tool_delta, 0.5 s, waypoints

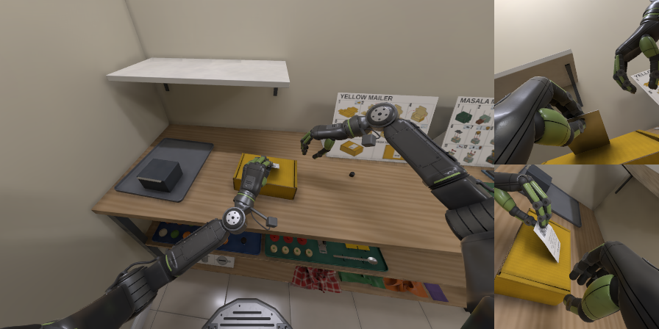R 229 380 463, -20 98 9, -87 -22 45, 22, tips 14 29 124, 21 66 125, 4 65 125, -12 66 121, -27 68 109. L 78 409 423, 50 34 79, -1 92 -39, 0, tips 15 -45 123, 20 -55 125, 5 -57 124, -13 -55 121, -27 -55 109. Base. Head 0 43. Camera 541, 0 68 73, 100 0 0

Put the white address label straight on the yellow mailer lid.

R500500500500500500501t500500500i500500500m500500500r500500500l500500500 L496519508500500500500t502494498i500507497m500505498r500499501l500500500 B500500500
